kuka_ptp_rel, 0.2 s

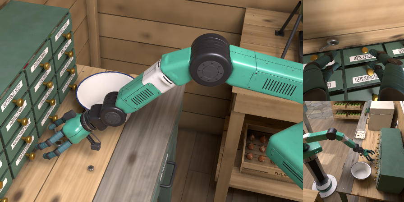R joints -53 70 65 0 -8 -80, 553 651 61, 48 64 -60, -72 68 14, 79, tips 18 -48 147, 18 47 146, -18 47 146, -18 -47 146. Torso joints 896. Camera -361 877 1006, 64 -40 -66, -52 -86 3

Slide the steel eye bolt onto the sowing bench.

PTP_REL {A1 0.00, A2 0.00, A3 0.00, A4 0.07, A5 0.00, A6 -0.06}
GRIP(79.7)
